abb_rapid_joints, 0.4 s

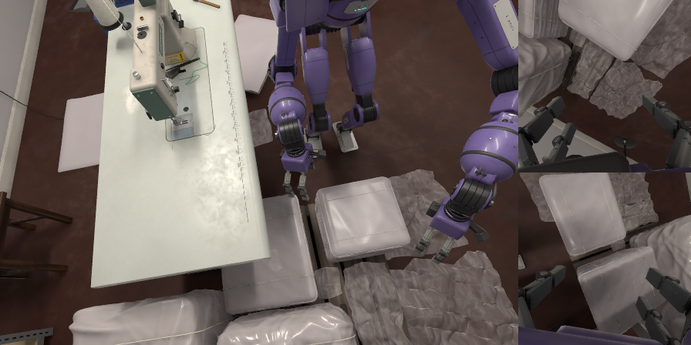R joints 20 7 15 124 17 -89 117, 456 -242 623, 38 11 -92, 81 -52 27, 128. L joints 78 42 -50 73 51 -67 -92, 724 113 634, 29 -9 -95, -66 71 -26, 128. Torso joints 337. Camera 805 -322 1642, -38 -7 -92, 15 98 -14
T_ROB_R: MoveAbsJ [19.9,7.0,14.8,124.1,16.6,-89.4,117.3], vmax, fine, tool0;
T_ROB_R: g_MoveTo 127.9;
T_ROB_L: MoveAbsJ [77.8,42.2,-50.0,73.3,50.5,-67.1,-91.9], vmax, fine, tool0;
T_ROB_L: g_MoveTo 128.0;
Set_torso [337.2];

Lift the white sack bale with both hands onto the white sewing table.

T_ROB_R: MoveAbsJ [20.3,6.8,15.1,124.6,16.6,-89.6,117.2], vmax, fine, tool0;
T_ROB_L: MoveAbsJ [78.0,42.5,-49.6,74.1,50.2,-67.4,-91.7], vmax, fine, tool0;
Set_torso [322.9];
